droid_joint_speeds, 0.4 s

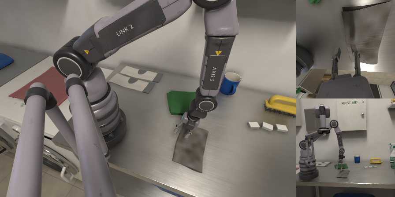R joints 36 54 120 2 17 -86, 267 -188 59, -15 12 -98, 73 -66 -20, 31. Camera 14 -426 569, 30 64 -71, 91 -42 0

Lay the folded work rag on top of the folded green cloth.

[-0.14, -0.01, -0.03, -0.05, -0.12, 1.25, 0.63]
